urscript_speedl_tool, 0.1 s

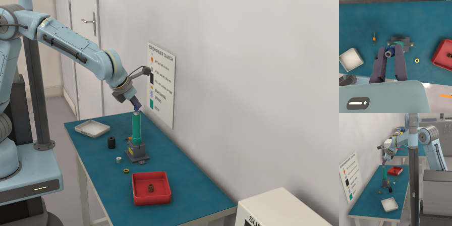R -96 458 1084, 45 81 37, 62 1 -78, 16. Base. Camera 669, 1 41 91, 100 -3 0

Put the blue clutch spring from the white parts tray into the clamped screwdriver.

speedl(in_tool([-0.016, -0.001, 0.023, 0.00, 0.00, 0.00]), a=5)
rq_move(255)
set_base([0.000, 0.000, 0.00])
